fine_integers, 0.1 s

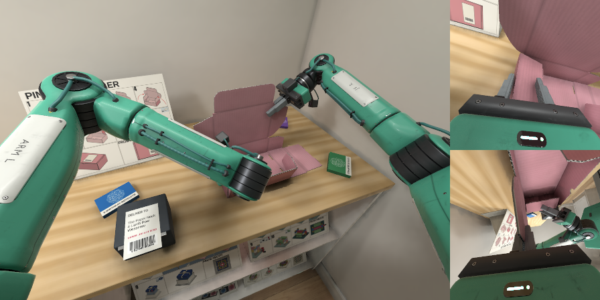R 706 -106 185, -35 75 -56, -91 -42 0, 3. L 554 31 81, 77 28 -58, 42 -90 12, 47. Base. Camera 142 5 485, 76 5 -64, 7 -100 0
70627,-10614,18463,-20284,12927,10690,259,55372,3053,8065,-26250,-6694,-13955,4659,0,0,0

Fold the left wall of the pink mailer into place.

70508,-10628,18489,-20281,12897,10735,0,55144,2901,7607,-26405,-6401,-13478,4568,-5,-2,0
